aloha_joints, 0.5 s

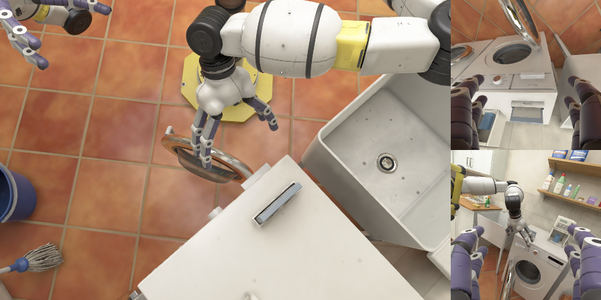R joints 25 24 22 129 -71 89 -129, 521 -275 1170, 23 97 -7, 93 -20 32, 202, tips 29 -117 235, 29 116 235, -29 116 235, -29 -116 235. L joints 110 23 -104 119 -100 96 -129, 631 162 926, 41 30 -86, -71 70 -9, 202, tips 29 117 235, 29 -117 235, -29 -117 234, -29 117 235. Torso joints 548. Camera 898 186 1817, -24 -5 -97, -24 97 1
[1.923, 0.397, -1.819, 2.082, -1.740, 1.672, -2.248, 1.00, 0.029, 0.117, 0.235, 0.029, -0.117, 0.235, -0.029, -0.117, 0.234, -0.029, 0.117, 0.235, 0.443, 0.427, 0.385, 2.250, -1.244, 1.559, -2.251, 1.00, 0.029, -0.117, 0.235, 0.029, 0.116, 0.235, -0.029, 0.116, 0.235, -0.029, -0.116, 0.235, 0.548]

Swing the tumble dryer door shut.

[1.825, 0.366, -1.873, 2.287, -1.910, 1.608, -2.066, 1.00, 0.029, 0.117, 0.235, 0.029, -0.117, 0.235, -0.029, -0.116, 0.235, -0.029, 0.117, 0.235, 0.444, 0.428, 0.384, 2.250, -1.245, 1.559, -2.249, 1.00, 0.029, -0.117, 0.235, 0.029, 0.116, 0.235, -0.029, 0.116, 0.235, -0.029, -0.116, 0.235, 0.547]
